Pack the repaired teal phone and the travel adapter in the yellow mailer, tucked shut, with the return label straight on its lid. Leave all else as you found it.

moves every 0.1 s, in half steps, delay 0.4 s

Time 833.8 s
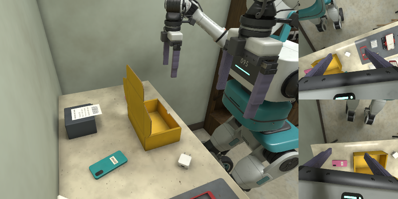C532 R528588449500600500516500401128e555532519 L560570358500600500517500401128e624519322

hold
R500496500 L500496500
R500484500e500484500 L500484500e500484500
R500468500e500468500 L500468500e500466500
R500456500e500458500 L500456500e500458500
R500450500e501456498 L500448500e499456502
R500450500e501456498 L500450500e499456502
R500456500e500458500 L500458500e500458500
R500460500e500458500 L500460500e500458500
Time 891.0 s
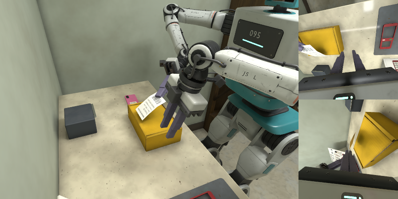C532 R513598405452530417535593514000e535541526 L518602363474596508537517409032e597546315

R511528506e509544512 L442500586487500495500
R509528505 L442508586489500496500
R509528505 L447518579490500499500
R509528503 L462534554492500499500
R508526503 L479544531494500500500e484510552
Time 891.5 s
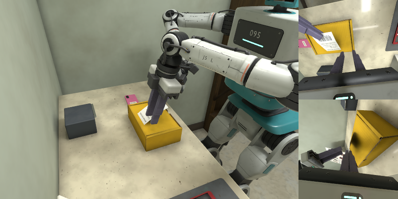C532 R516606406452530417535593514000e535548526 L504603382478598500537508407032e580544332

R504516499 L490540511e493510521
L497532501e499518502
L501530498e499518497
R500500500500500500510 L500526500
L500518500
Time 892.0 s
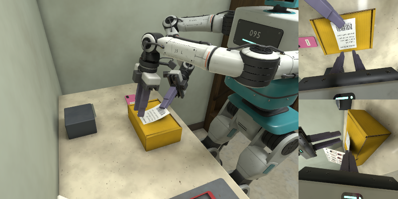C532 R519613407452530417535593514000e536556527 L494612398481598492537500407032e567545359

hold
hold
hold
hold
R511496504
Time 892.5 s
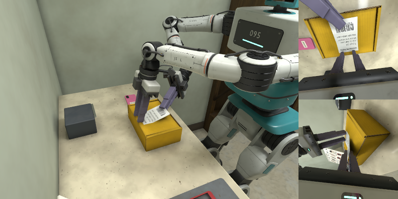C532 R519613407452530417535593514010e536556527 L494617398481598492537500407032e568548358

R526490509
R541492517
R547500517
R539522510
R527546501e510548497
R520556497
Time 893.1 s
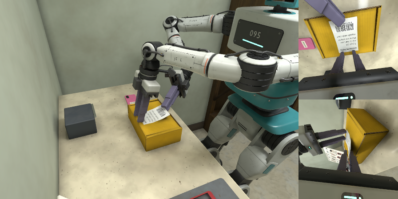C532 R521612408452530417535593514010e537556528 L494617398481598492537500407032e568548358

R512552496
R496534492
R484514492
R485504495
hold
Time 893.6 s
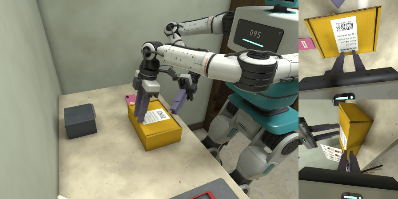C532 R531620411452530418535593514010e539565529 L494617398481598492537500407032e568548358

hold
L502504501
L515506505
L531506513
L541508517
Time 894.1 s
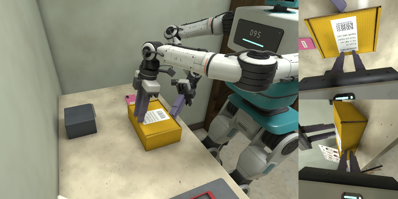C532 R529624409452530417535593514010e539568527 L494617397481598492537500407032e568548358

L541506515
L543506517
L543508517
L543508517
L543508517
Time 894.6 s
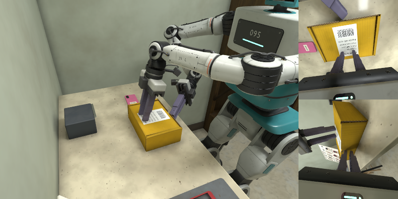C532 R529624409452530417535593514010e539568527 L500617400479597492537500407032e569548355

L543508517
L543508517
L543506517
L539506516
L525506509
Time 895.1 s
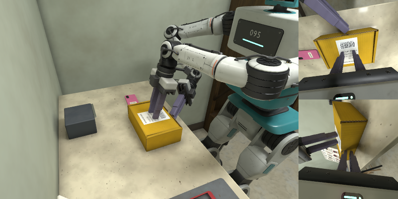C532 R529624409452530417535593514010e539568527 L511617404479597492537500407032e570549350

hold
hold
hold
R516492510500500500540 L504482499
R528482523 L506460496501500498518
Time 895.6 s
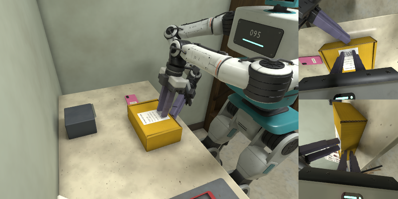C532 R529624409452530418535593514010e539568527 L518617407480598492537500407032e571550348

R511468540e517472542 L508446477
R484456552 L515446457
R469446557e553456584 L522450438
R466444560e564454584 L526452433
R466444560e565450574 L525460441
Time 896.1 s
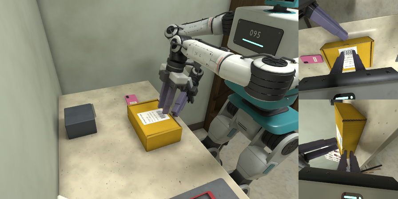C532 R533622413452530418535593514010e541567530 L519612406481598492537500407032e571548348

R464444559e573458568 L518470455
R465444558e577464563 L509486475
R465446556 L503494492
R473456548
R478466537
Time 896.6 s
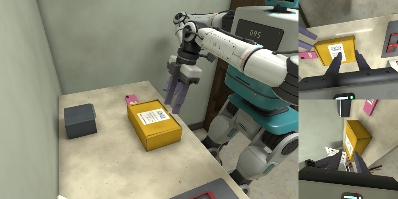C532 R523605430452531418535593514050e558552554 L525599389480598493537501407050e580541332

R487480519
hold
hold
R500500500
hold
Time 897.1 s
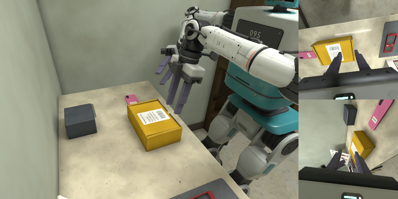C532 R516594442453530417535593514050e574548563 L526598388481598492537500407050e580541332

hold
hold
hold
hold
hold
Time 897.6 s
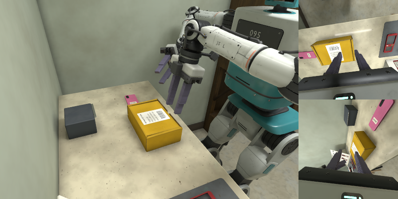C532 R516594442452530417535593514050e574548563 L526598388481598492537500407050e580541332

hold
hold
hold
hold
hold
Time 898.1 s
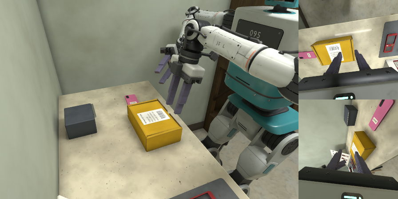C532 R516594442452530417535593514050e574548563 L526598388481598492537500407050e580541332

done
